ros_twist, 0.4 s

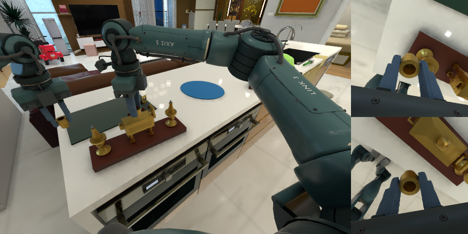R 497 -50 229, 0 0 -100, 89 -46 0, 29. L 563 177 206, 0 0 -100, 42 -91 0, 29. Base. Head -22 38. Camera 110 -32 486, 73 -29 -62, -37 -93 0

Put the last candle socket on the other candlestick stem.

right_twist: {linear: {x: 0.000, y: 0.000, z: 0.000}, angular: {x: 0.00, y: 0.00, z: 0.00}}
right_gripper: {position: 0.000}
left_twist: {linear: {x: 0.000, y: 0.000, z: 0.000}, angular: {x: 0.00, y: 0.00, z: 0.00}}
left_gripper: {position: 0.000}
cmd_vel: {linear: {x: 0.037, y: -0.158}, angular: {z: 0.254}}
head: {pan: 0.00, tilt: 0.00}
